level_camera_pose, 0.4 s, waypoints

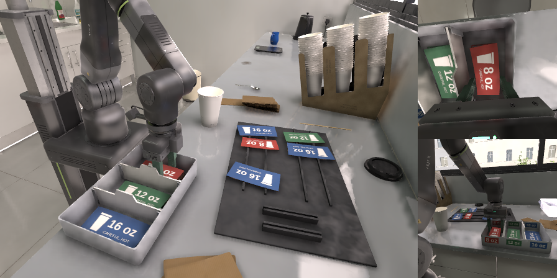R -96 418 479, 1 100 -1, 35 0 94, 55. Base. Camera 448, 2 55 83, 100 -4 0
R476605370501600499535500594055 B500500500

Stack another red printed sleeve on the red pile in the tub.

R476606370501600499535500594070
